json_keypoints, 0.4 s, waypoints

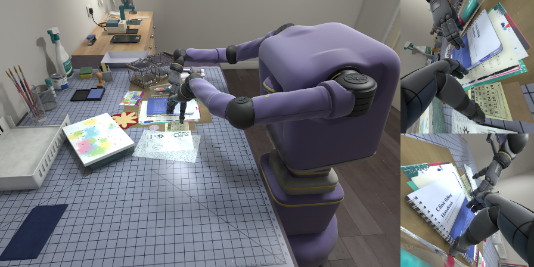R 632 -254 37, 41 15 -90, -4 99 15, 83, tips 17 -11 104, 26 92 107, 7 92 107. L 612 -66 40, 26 22 -94, -48 87 7, 83, tips 17 11 104, 26 -92 107, 7 -92 107. Camera 600 853 646, -8 -79 -61, -100 9 2
{"right": {"points": [582.3, -272.3, 144.5, 633.6, -304.9, 29.0, 629.6, -203.5, 44.2], "thumb": [16.7, -10.9, 104.2], "index": [26.3, 91.8, 106.6], "middle": [7.2, 91.8, 106.6]}, "left": {"points": [581.3, -92.5, 152.7, 587.2, -21.2, 43.6, 636.7, -110.7, 35.9], "thumb": [16.8, 10.8, 104.2], "index": [26.3, -91.8, 106.6], "middle": [7.2, -91.8, 106.6]}}

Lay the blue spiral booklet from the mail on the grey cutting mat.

{"right": {"points": [582.2, -266.5, 126.3, 633.4, -299.0, 10.7, 629.4, -197.6, 25.9], "thumb": [16.7, -10.8, 104.2]}, "left": {"points": [581.7, -99.0, 135.9, 587.7, -27.7, 26.7, 637.3, -117.2, 19.2]}}
